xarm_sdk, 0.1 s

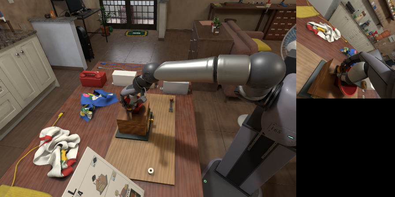R 433 -492 1059, -1 0 -100, 37 -93 -1, 17, tips 14 24 104, 20 54 105, 5 53 104, -8 35 48. Base. Camera 713 -104 1501, -54 -54 -65, -70 72 -1
arm.set_servo_cartesian([432.6, -492.3, 1059.0, -179.7, 0.4, 21.8])
arm.set_gripper_position(181)
arm.move_thumb(13.7, 24.1, 103.9)
arm.move_index(20.0, 54.5, 104.8)
arm.move_middle(4.9, 53.3, 104.4)
arm.move_ring(-8.2, 34.7, 47.7)
base.move(0.0, 0.0, 0.0)

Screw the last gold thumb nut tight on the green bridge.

arm.set_servo_cartesian([434.9, -491.9, 1059.2, -180.1, 0.3, -9.8])
arm.set_gripper_position(24)
arm.move_thumb(18.0, 53.1, 90.8)
arm.move_index(17.3, 39.9, 99.4)
arm.move_middle(4.5, 42.0, 99.6)
arm.move_ring(-8.2, 35.7, 46.7)
